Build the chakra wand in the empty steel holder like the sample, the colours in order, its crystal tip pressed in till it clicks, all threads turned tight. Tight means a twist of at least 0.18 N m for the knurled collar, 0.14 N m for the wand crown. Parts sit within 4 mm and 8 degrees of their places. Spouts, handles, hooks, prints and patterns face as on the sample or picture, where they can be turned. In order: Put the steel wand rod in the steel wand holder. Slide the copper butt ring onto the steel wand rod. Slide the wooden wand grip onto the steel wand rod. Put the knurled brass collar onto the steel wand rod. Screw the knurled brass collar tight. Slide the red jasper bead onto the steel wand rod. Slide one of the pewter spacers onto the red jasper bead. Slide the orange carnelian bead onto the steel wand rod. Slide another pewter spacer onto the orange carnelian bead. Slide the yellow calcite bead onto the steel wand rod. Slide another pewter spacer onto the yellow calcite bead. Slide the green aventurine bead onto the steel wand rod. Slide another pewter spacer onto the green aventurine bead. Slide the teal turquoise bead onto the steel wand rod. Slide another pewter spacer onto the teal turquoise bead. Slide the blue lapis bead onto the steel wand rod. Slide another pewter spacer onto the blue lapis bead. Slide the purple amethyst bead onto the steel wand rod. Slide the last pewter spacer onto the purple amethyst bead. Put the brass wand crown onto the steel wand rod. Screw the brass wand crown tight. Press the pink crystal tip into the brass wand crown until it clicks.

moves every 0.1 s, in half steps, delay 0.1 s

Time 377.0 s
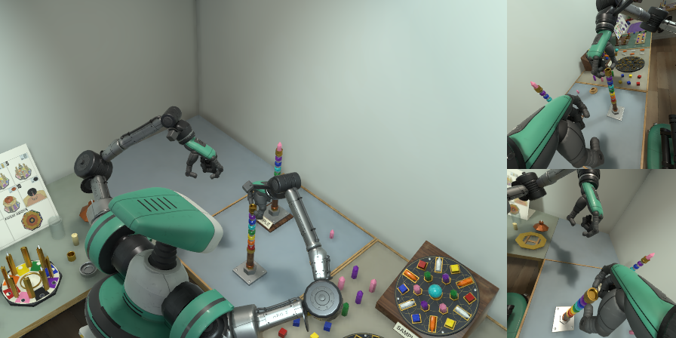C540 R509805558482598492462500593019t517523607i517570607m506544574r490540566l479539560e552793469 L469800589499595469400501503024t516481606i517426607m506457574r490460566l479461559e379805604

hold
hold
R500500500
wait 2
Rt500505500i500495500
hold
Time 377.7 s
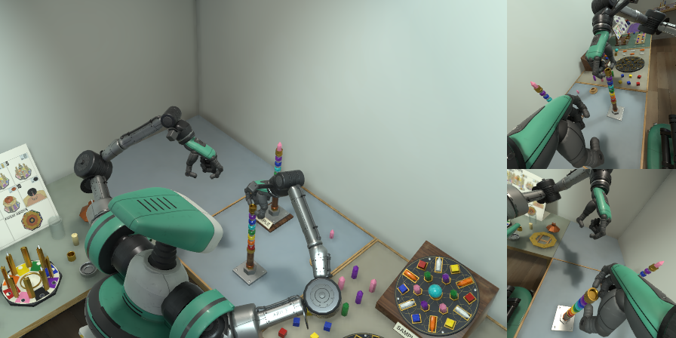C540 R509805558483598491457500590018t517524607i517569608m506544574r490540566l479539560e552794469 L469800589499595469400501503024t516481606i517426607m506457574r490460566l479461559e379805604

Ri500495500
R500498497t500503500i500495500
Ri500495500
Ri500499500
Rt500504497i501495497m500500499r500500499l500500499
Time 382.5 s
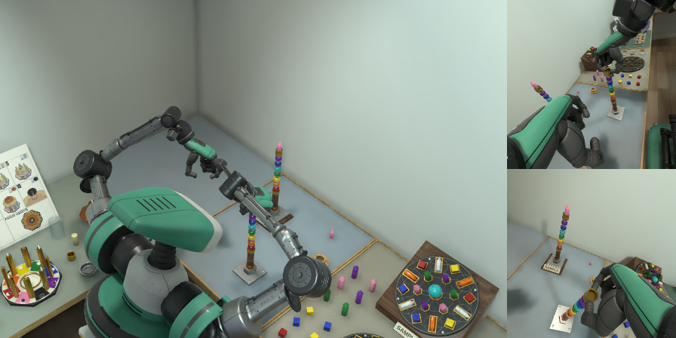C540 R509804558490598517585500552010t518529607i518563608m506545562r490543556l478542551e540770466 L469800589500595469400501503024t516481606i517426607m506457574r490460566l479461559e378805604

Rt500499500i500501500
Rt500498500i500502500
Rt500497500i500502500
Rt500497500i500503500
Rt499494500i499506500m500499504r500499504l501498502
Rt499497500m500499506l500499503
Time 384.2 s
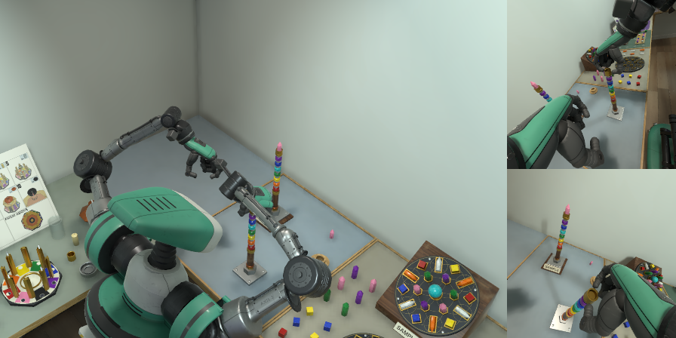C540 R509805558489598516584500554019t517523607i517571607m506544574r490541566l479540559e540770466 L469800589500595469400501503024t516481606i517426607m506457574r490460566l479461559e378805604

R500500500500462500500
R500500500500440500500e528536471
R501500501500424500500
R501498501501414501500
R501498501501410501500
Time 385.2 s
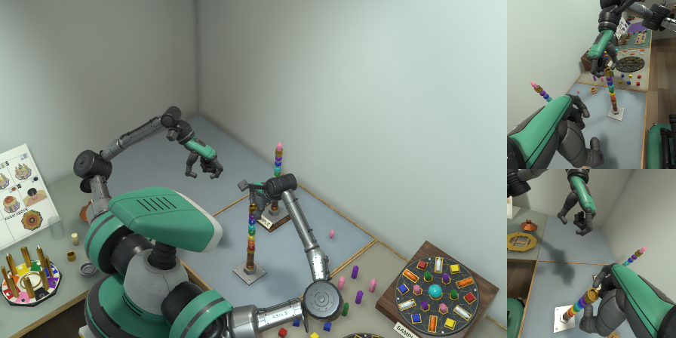C540 R509805558481598494469500595019t517523607i517571607m506544574r490541566l478539560e552792466 L469800589499595469400501503024t516481606i517426607m506457574r490460566l479461559e378805604

R500500500500470500500
R499498499500488500500
R499500499
hold
hold
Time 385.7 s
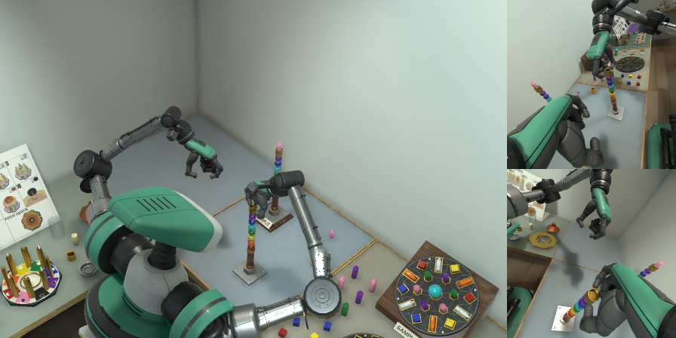C540 R509805558482598492457500590019t517523607i517571607m506544574r490541566l478539560e552794469 L469800589499595469400501503024t516481606i517426607m506457574r490460566l479461559e378805604

hold
Rt500503499i500498500
R500498497t500505499i500495500
Rt500505500
Ri500495500
Ri500495500
Ri501495500
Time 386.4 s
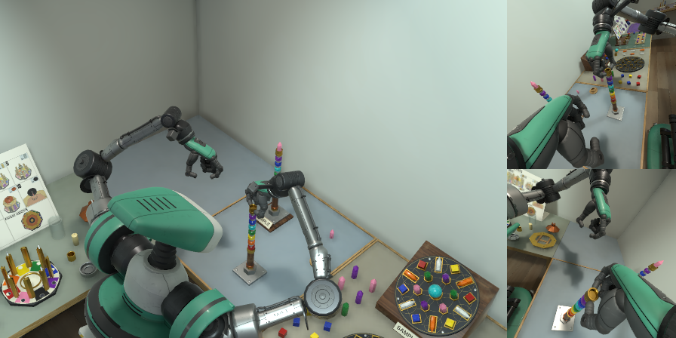C540 R509805558482598492457500590012t517528607i517566608m506544574r490541566l478539560e552794469 L469800589499595469400501503024t516481606i517426607m506457574r490460566l479461559e378805604

Rt500498500i500499500
Rt501505497i501495497m500500499r500500499l500501498
Rt501512494i502489494m500500497r500500497l501500497
R500500500500502500500t502517492i503485491l501501497
R500500500500512500500i503485492m500500497r500500497l501501497e500490489
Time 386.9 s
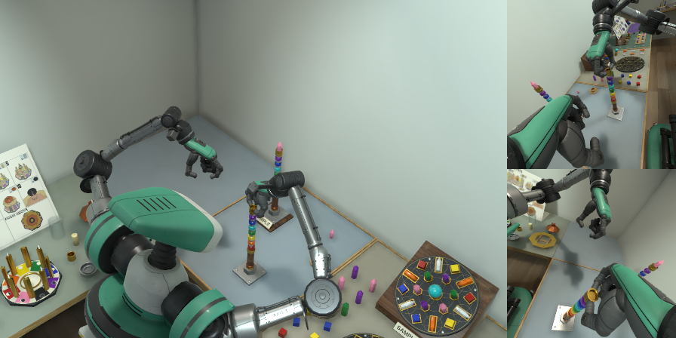C540 R509805558482598492457500590010t517529606i518563607m506544571r490541564l479539557e552794469 L469800589499595469400501503024t516481606i517426607m506457574r490460566l479461559e378805604

R499500499500526500500t502517492i503483491m500500497r500500497
R500500497500532497500m500500497l500500498
R500500497500534500500m500500497r500500497l500500498
R501500499500534500500m500500497l500500498
R500500500500534500500
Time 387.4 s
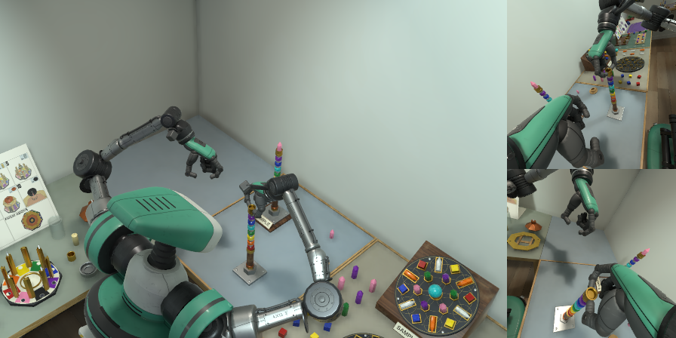C540 R509805558481598496480500598008t517530606i526563608m506544567r490541560l479540554e552791465 L469800589499595469400501503024t516481606i517426607m506457574r490460566l479461559e378805604

R499500499500534500500t504516493i495482489m500500497r500501497l500501498e493478482
R499500499500534500500
R501500499500534500500
R500502497499532499500t505516492m500501498r499501499l500501499
R500502497499532499500
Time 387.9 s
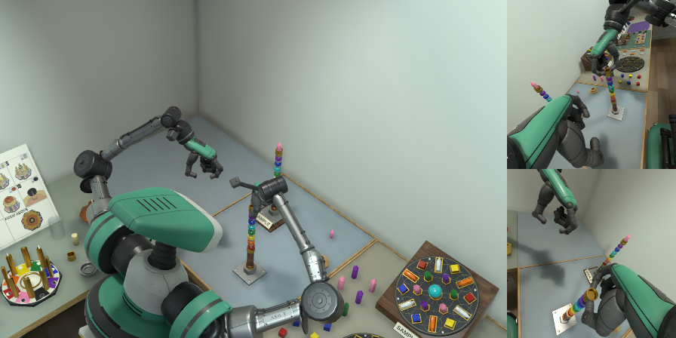C540 R509804558480598502511500599009t518530607i520564609m506544564r490541557l478541552e551787460 L469800589499595469400501503024t516481606i517426607m506457574r490460566l479461559e379805604

R499502499500534500500
R499502499500534500500i501482489r500501499
R499502499499534499500
R499502499499534499500e487474502
R499502499499534499500
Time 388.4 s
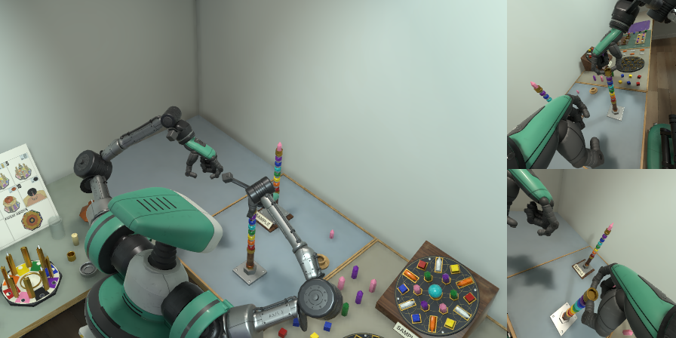C540 R509804558482598508542500591009t517530606i520564609m506545563r490543556l478542551e548781459 L469800589499595469400501503024t516481606i517426607m506457574r490460566l479461559e379805604

R499502499500526500500
R500502500500516500500
R500502500497512500500
R500502500497512500500
R497502500500512500500
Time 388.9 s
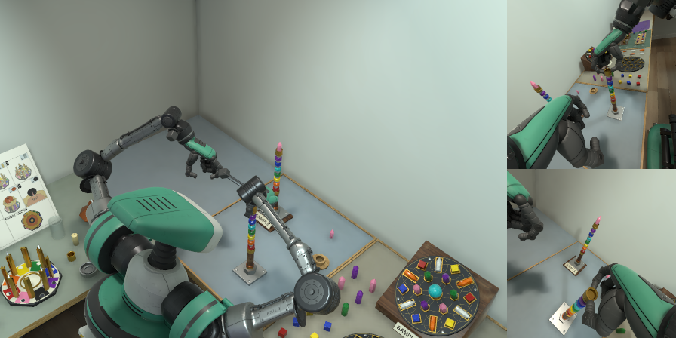C540 R509804558484598511557500582009t516530606i520564608m506545563r490543556l478542551e546777460 L469800589499595469400501503024t516481606i517426607m506457574r490460566l479461559e378805604

R499502499500512500500
R499502499499520499500
R500502500499528499500
R500502500500524500500e485478507
R500502500499516501500
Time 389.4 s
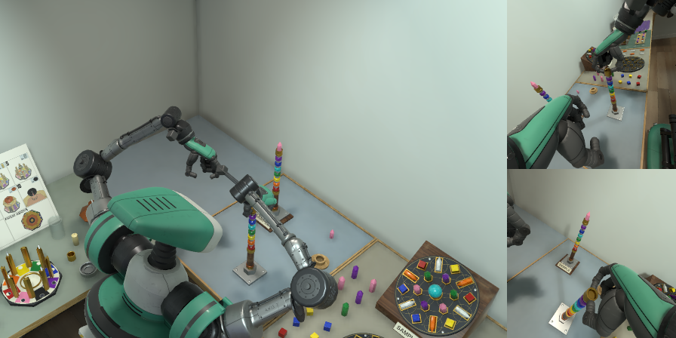C540 R509804558486598514570500571009t516530606i520564608m506545563r490543556l478542551e544774462 L469800589500595469400501503024t516481606i517426607m506457574r490460566l479461559e378805604

R500500500500496500500
Rt507516493
hold
hold
hold
R500500500500512500500
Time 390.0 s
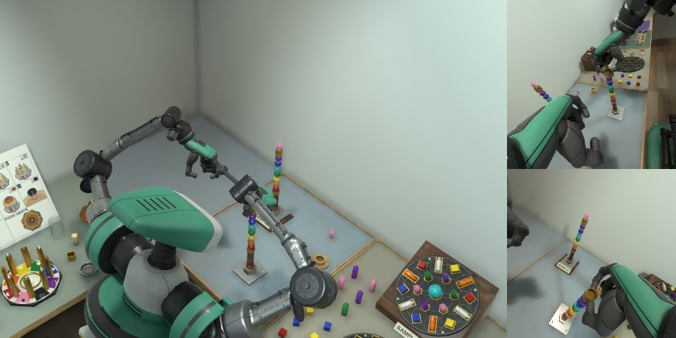C540 R509804558486598514569500573009t517530606i520564608m506545563r490543556l478542551e544774462 L469800589499595469400501503024t516481606i517426607m506457574r490460566l479461559e378805604

R500500500500522500500
R500500500500526500500
R497500500500526500500
R499500499500522500500
R500500500499516499500
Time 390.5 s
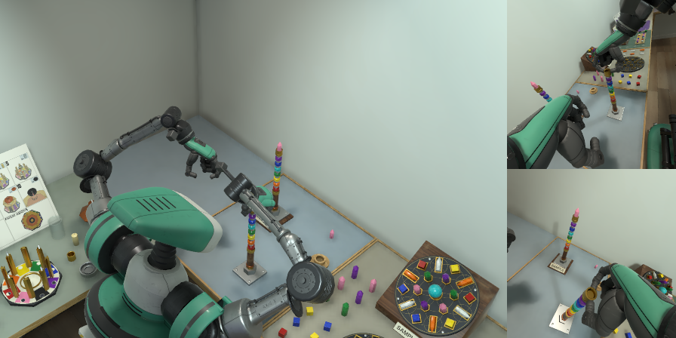C540 R509804558488598516581500559009t517530606i520563608m506545563r490543556l478542551e541771464 L469800589499595469400501503024t516481606i517426607m506457574r490460566l479461559e378805604

hold
R499500501500504500500
hold
hold
Rt505513495i501486492
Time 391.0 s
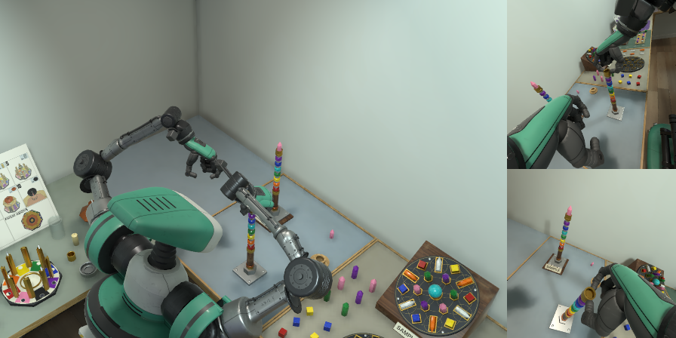C540 R509804558489598517584500555009t518530607i519563608m506545563r490543556l478542551e540770465 L469800589499595469400501503024t516481606i517426607m506457574r490460566l479461559e378805604

Rt502504499i500495498
Rt500499500i500501500
Rt500498500i501502500
Rt500498500i501503500
Rt499497500i500503500
Rt499494501i499506500m500499502r500499501l500499501
Rt499495500i498505500m500499506r500497503l500500503
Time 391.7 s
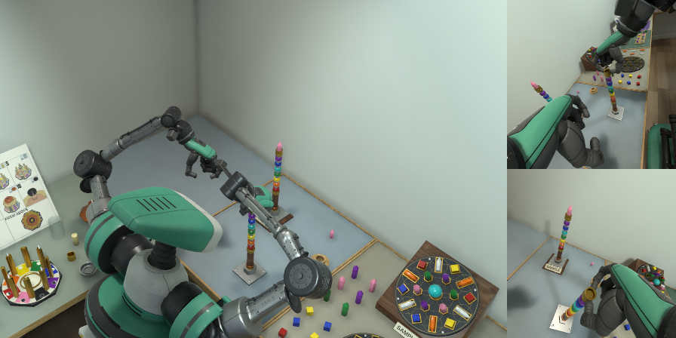C540 R509804558490598517584500555014t518527607i520566608m506545563r490543556l478542551e540770465 L469800589499595469400501503024t516481606i517426607m506457574r490460566l479461559e378805604

Rt500497499m500498507r500498506l501498505
Rt500500499m500499507r500500505l500499503
Ri499500499m500500506r500500503l501498505
Rr500500502
Ri499500500r500500502l501499503
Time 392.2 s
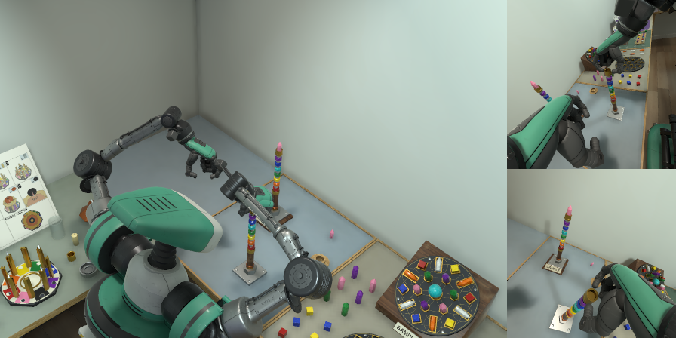C540 R509804558490598517584500555018t517523606i517570608m506543572r490541562l478539557e540770465 L469800589499595469400501503024t516481606i517426607m506457574r490460566l479461559e378805604

Rm500500501r500500502l500500502
Rr500500502
Rr500500502
hold
R500500500500496500500
R500500500500484500500
R500500500500470500500
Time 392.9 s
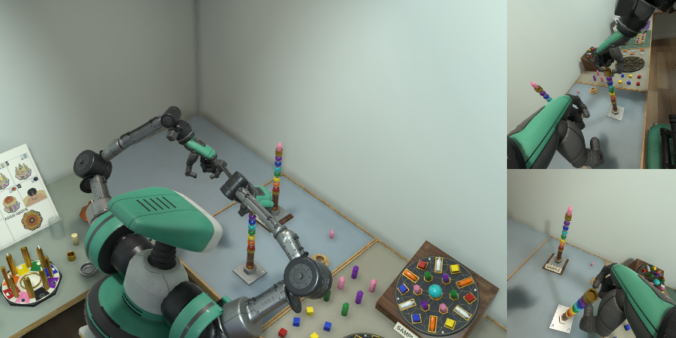C540 R509804558489598516582500557018t517523606i517570608m506543574r490540566l478539560e541771465 L469800589500595469400501503024t516481606i517426607m506457574r490460566l479461559e378805604

R500498500500464500500
R501498501500464500500
R501500501500476500500
hold
hold
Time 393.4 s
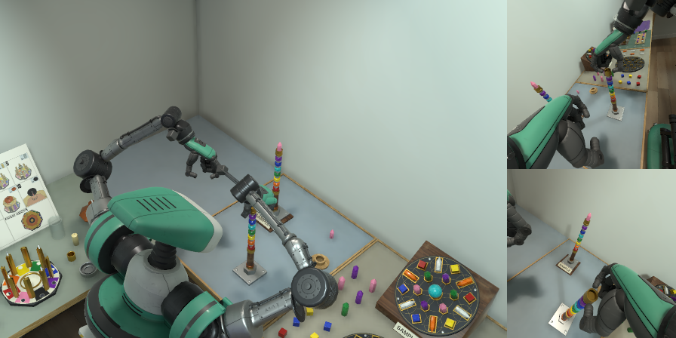C540 R510804558486598513565500576018t517523606i517570608m506543574r490540566l478539560e545776462 L469800589499595469400501503024t516481606i517426607m506457574r490460566l479461559e378805604

hold
hold
R497498500t500505500i501495500
R496498499
Ri500495500
Rt500502500i500495500
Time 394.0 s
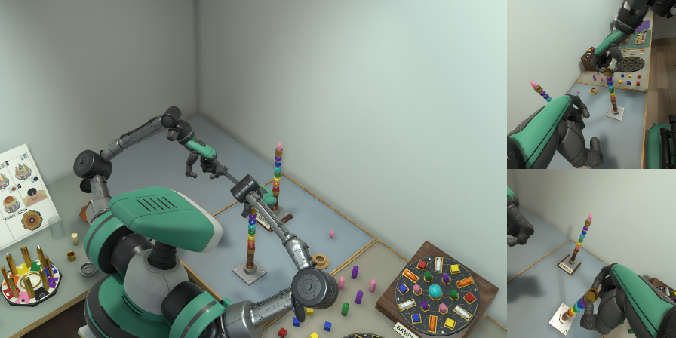C540 R509804558486598513565500576012t517527607i518566608m506543574r490540566l478539560e545776462 L469800589499595469400501503024t516481606i517426607m506457574r490460566l479461559e378805604

Ri500495500
Ri500499500
Rt500504498i501494497m500500499r500500499l501500499
Rt501511494i502489493m500500497r500500497l501500497
Rt502516492i504484490
R500500500500502500500i503484491m500500497r500500497
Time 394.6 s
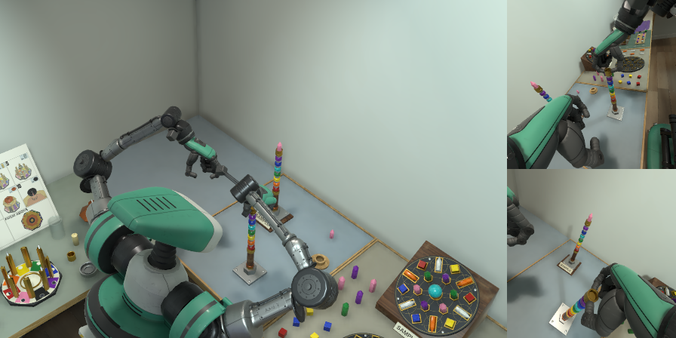C540 R509804558486598513565500576009t517529606i518563608m506543572r490540564l479539558e545776462 L469800589499595469400501503024t516481606i517426607m506457574r490460566l479461559e378805604

R500500500500512500500t501517492i501482490m500500497r500500497l501500497
R499500499500522500500t501517492i497483491m500500497
R499502499500530500500m500500497r500500497
R499502499500530500500i501482490m500500497r500501497l500500498
R499502499500530500500e480476514
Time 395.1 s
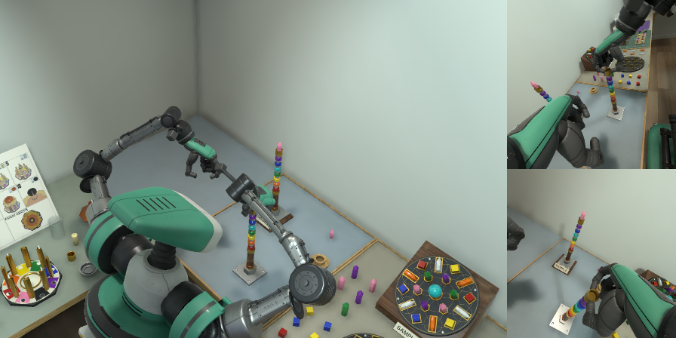C540 R509804558487598515575499566008t515530606i520563608m506543568r490540560l479539555e543773464 L469800589500595469400501503024t516481606i517426607m506457574r490460566l479461559e378805604

R501502499499532501500t507516491m500500497r500501498l500500498
R500502497497532500500
R499502499499532499500i501481489m500501498r499501498l500501499
R499502499500532500500
R500502497499528501500
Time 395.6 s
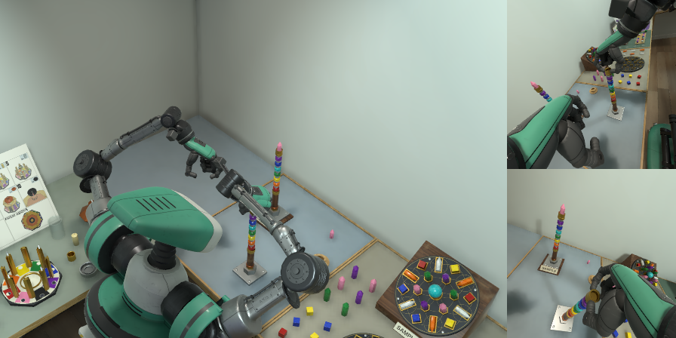C540 R509804558493598518591499541009t516530606i520563609m506544564r490542557l479540552e537767469 L469800589499595469400501503024t516481606i517426607m506457574r490460566l479461559e378805604

R501502499499518501500m500501499r500501499l500501499
Rt499506499i500495500
Rt499502501i500499502m500501498r500501499l500501499
Rt498497504i499501505m500499511r500498510l501498508
Rt498493503i498511504m500498509r500498507l501498506
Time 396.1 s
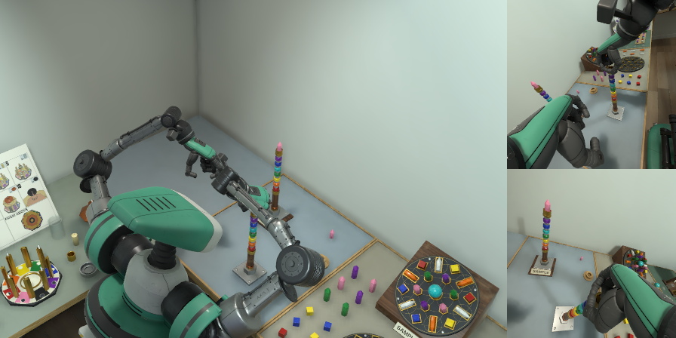C540 R509804558494598518595500531000t519539604i520551604m506545562r490543556l478541551e536766471 L469800589499595469400501503024t516481606i517426607m506457574r490460566l479461559e378805604

Rt499489502i498516502m500499507
Rt498483500i497521500m500500502r500500502l500500502
R499500499t498486501i498514500m500500502r500500502
Rt499492501i499506500m500500503l500500502
Rt500499500r500500502
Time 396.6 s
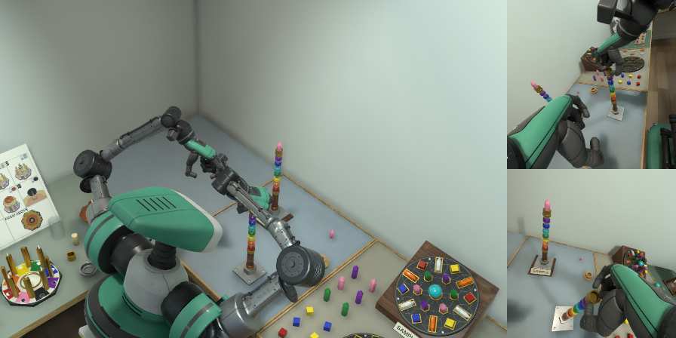C540 R509804558494598518595500531022t516521607i517573607m506543573r490541564l478539558e536766471 L469800589499595469400501503024t516481606i517426607m506457574r490460566l479461559e378805604

hold
hold
R500498500
R500490500
R500484500
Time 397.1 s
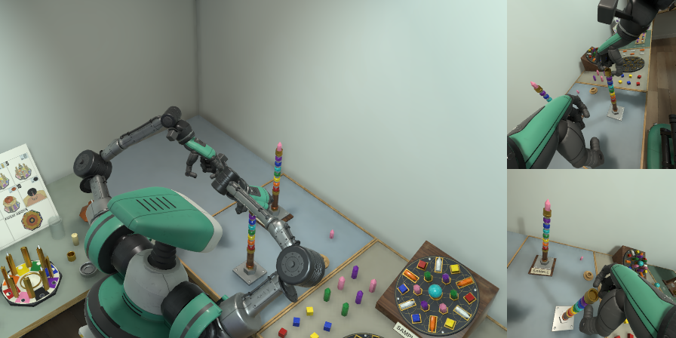C540 R509804558494598518595500531022t517521606i517573607m506543574r490540566l478539559e536766471 L469800589499595469400501503024t516481606i517426607m506457574r490460566l479461559e378805604

R499476499e490490496
R499474499
R500476500
R500482500
R501490499
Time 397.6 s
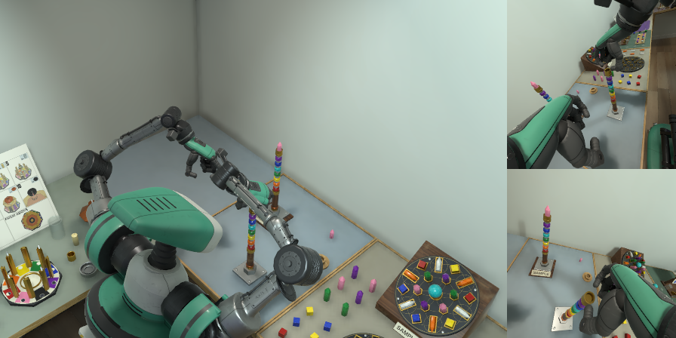C540 R509798558494598518595500531022t517521606i517573607m506543574r490540566l478539559e534764470 L469800589499595469400501503024t516481606i517426607m506457574r490460566l479461559e379805604

hold
hold
hold
R500506500500488500500
R500512500500474500500
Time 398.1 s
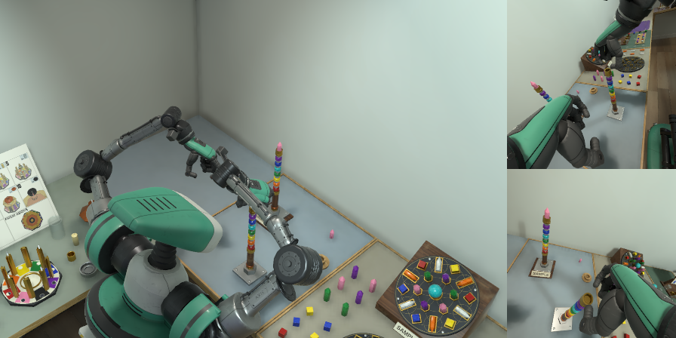C540 R509798558494598518595500532022t517521606i517573607m506543574r490540566l478539559e534764470 L469800589499595469400501503024t516481606i517426607m506457574r490460566l479461559e379805604

R503522500500452500500t500503499i500497499m500500499r500500499
R504528501500438500500t500502500i500498500m499500500r500499500e545544463
R503524500500446500500t500502500i500498500r500499500
R501516499503462500500t500500501m500500501r500500501
R500508500503480500500t500501500i500498500m501500500r500501500
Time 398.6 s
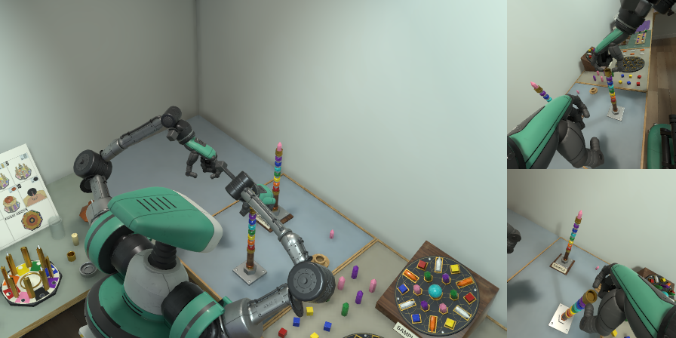C540 R509804558487598514571500570018t517524606i517570607m506543574r490540566l478539559e544774463 L469800589499595469400501503024t516481606i517426607m506457574r490460566l479461559e378805604

R500502500t500499500i500500501
Ri500501500
Rt500499500i500501500
Rt500502500i500497500
R499498499t501505500i501495500
R497498500
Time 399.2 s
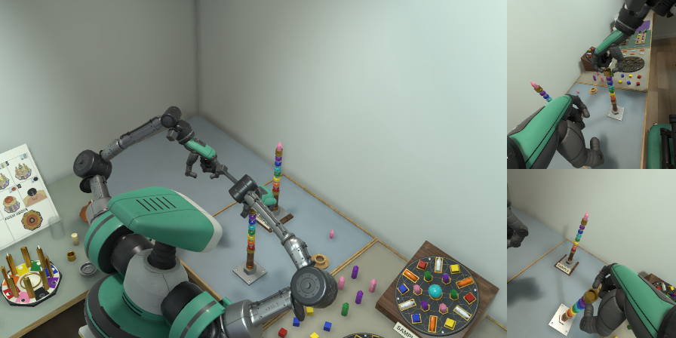C540 R509804558486598514569499572016t517525606i517568608m507543574r490541566l478539559e544775462 L469800589499595469400501503024t516481606i517426607m506457574r490460566l479461559e378805604

Ri501495500
Rt500502500i500495500
Rt500502500i500495500
Rt500500499i500498499
Rt501508497i502492496m500500498r500500498l501500498
Rt501514493i503487492m500500497r500500497
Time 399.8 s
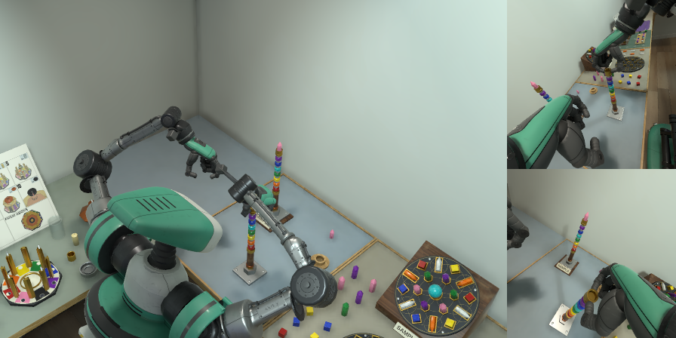C540 R509804558486598514569499572011t517527606i518563608m507543574r490541566l478539559e544775463 L469800589499595469400501503024t516481606i517426607m506457574r490460566l479461559e378805604

Rt502516493i503485492m500500497l501500497
R499502499499502501500t502518492i503483491m500500497r500500497
R499502499499514501500t501518492m500500497r500500497l501500497
R499502499499526499500i503482490m500500497
R497502500499532499500m500500497r500500497l500500498
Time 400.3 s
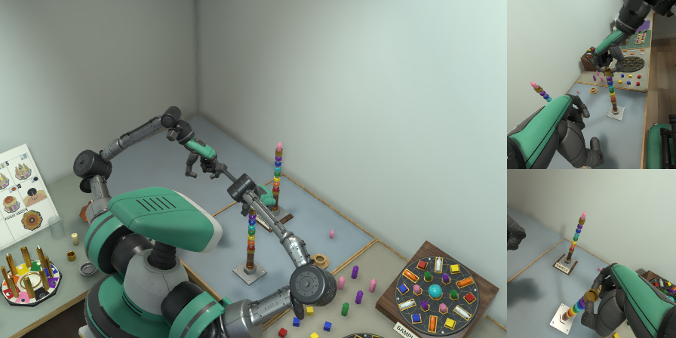C540 R509804558487598515576500565009t516529607i518563608m507543569r490540561l479539555e543773464 L469800589499595469400501503024t516481606i517426607m506457574r490460566l479461559e378805604

R497502500500534500500m500500497l500500498
R500502500500534500500e478474514
R501502499500534500500t504517491m500500497r500501497l500501498
R499504499499536499500
R497502500499534499500
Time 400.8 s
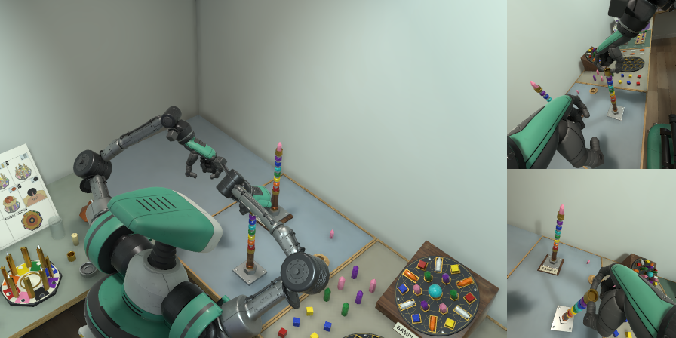C540 R509804558492598518592500540008t514530606i519563608m507543564r490541557l479540552e537767469 L469800589499595469400501503024t516481606i517426607m506457574r490460566l479461559e378805604

R499502501500522500500t506517491m500501499r499501499l500501499
hold
hold
Rt506517491m500501499r500502499l500501500
Rt505513494i501486492r500501499
Rt501505498i500495498m499500500r500500499
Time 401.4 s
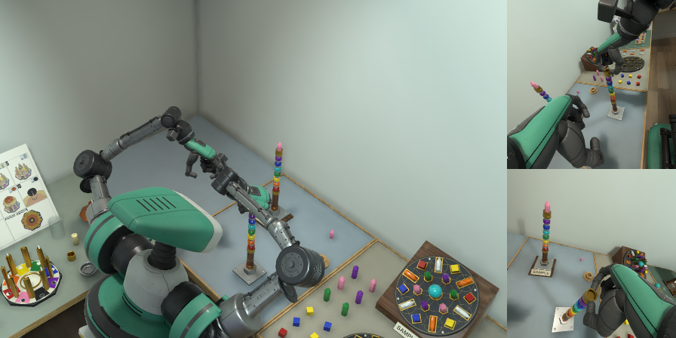C540 R509804558494598519595500532009t515530607i519563608m507545563r490542556l478541551e536766471 L469800589499595469400501503024t516481606i517426607m506457574r490460566l479461559e378805604

Rt500499500i501500500m500499501r500499500l500499500
Rt500498500i501501500
Rt500497500i501502500
Rt500497500i500503500
R499500499t499494501i499507500m500500501r500499502l501500501
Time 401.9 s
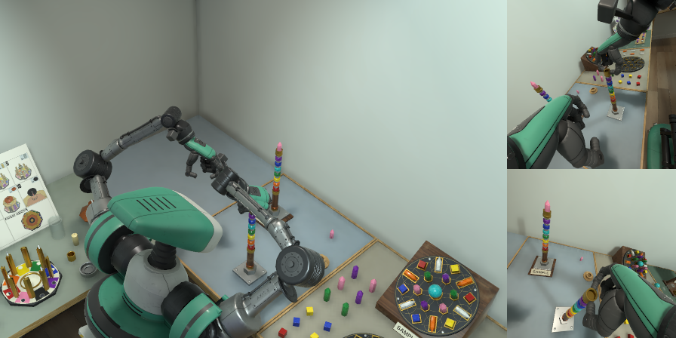C540 R509804558494598519595500531012t514527607i519565608m507544563r490542556l478541551e536766471 L469800589499595469400501503024t516481606i517426607m506457574r490460566l479461559e378805604

Rt501495500m500499506r500499504l501498503
Rt501498500i498504500m500499507r500501505l501499505
Rt502500499m500499507r500499506
Ri499500499m499500505r500499504l500500502
Rt501500500r500498503l500500502
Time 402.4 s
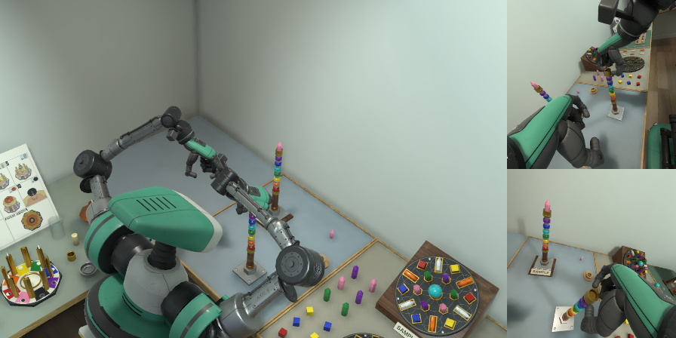C540 R509804558494598519595500531019t516523607i517571608m507543571r490541562l478540556e536766471 L469800589499595469400501503024t516481606i517426607m506457574r490460566l479461559e378805604

Rt501500500m500501502r500500502
Rr500500502
Rl501500502
Rr500500501
hold
Rl500500501
R501496496
R506492491
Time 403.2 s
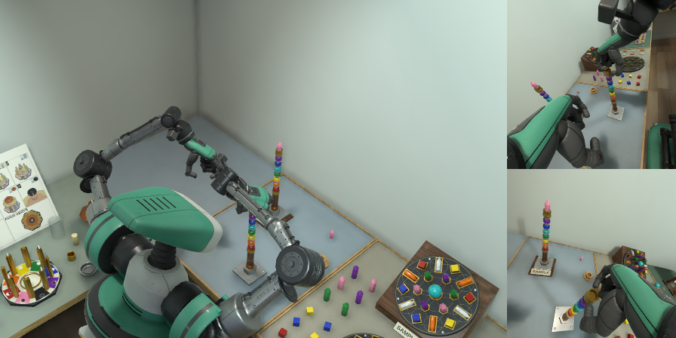C540 R509804558494598519595500531019t517523606i517571607m506544574r490540566l479539559e536766470 L469800589499595469400501503024t516481606i517426607m506457574r490460566l479461559e378805604

R513486484500498500500
R522484480
R544490478499496501500
R565502482497494500500t500502500i500498500 Lt500498500i500503500
R582522496499492499500e529532464 L501496499t500499500i500501500
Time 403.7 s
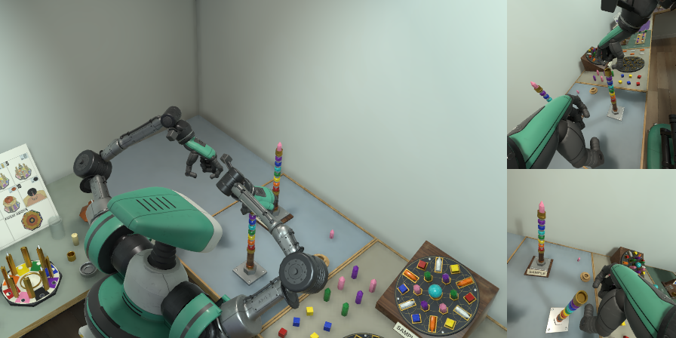C540 R516802554493598518594500534019t517523606i517571607m506544574r490540566l479539559e540769463 L469800589500595469400501503024t516481606i517426607m506457574r490460566l479461559e378805604

R589536515499490499500e529536473 L504492499t500496499i500504499m500500499r500500499l500500499
R587546532500490500500t500502500i500499500e527538490 L511484494497500500500t500497500i500502500m500500501r500500501l501500500
R582552544500488500500t501504499i501496499m500500498r500501498l500500498e524538507 L521478487494500500500t500499500i500502500m500499500r500499500
R575556554500488497500t500499500i500499500m500500501r500501500l501500500e519534521 L545472471487500502500t500500501m500500501r500500501l500500501
R570558557500488497500t500499500i500501500m500500501r500500501e514530528 L566472458482500502500t500499500i500502500
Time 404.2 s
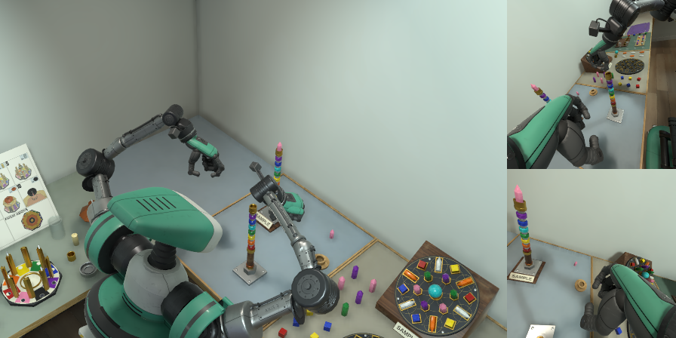C540 R538812561492598516590501543013t517527606i517567607m507544573r490540565l478539559e547778462 L473796587499594466400501503019t516477606i517430607m506456574r490460566l479461559e384802606

R566562562499486499500l500500501 L580484450476500502500t501496499i501504499m500500498r500500498l500499498
R563560564500486500500 L580492447473500499500t500499500i500500501m499500500r499500500l501500500
R560562564501486499500 L580504447472500500500l501500500
R557562564501486499500 L579510445472498500500i499497501m500500501r500500501l500500501
R559562563501486499500e499530550 L579520445472498500500t500501500e552504504
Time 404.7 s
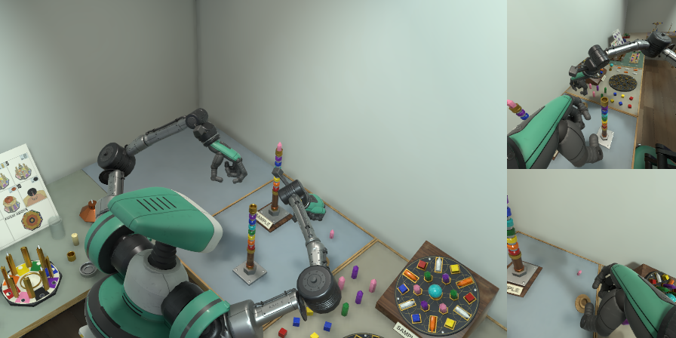C540 R553827575491599514585501552016t517525606i517569607m506544574r490540566l478539559e549786470 L491793574498586448400500504017t517476606i517431608m506457574r490460566l479461559e399801609

R559562563500486497500 L573526448473500499500
R559564560500488497500 L553530454479500499500
R559568557501488499500 L535532461486498500500
R557570556503490497500 L517532469489498500500
R554572553503490497500 L507528473
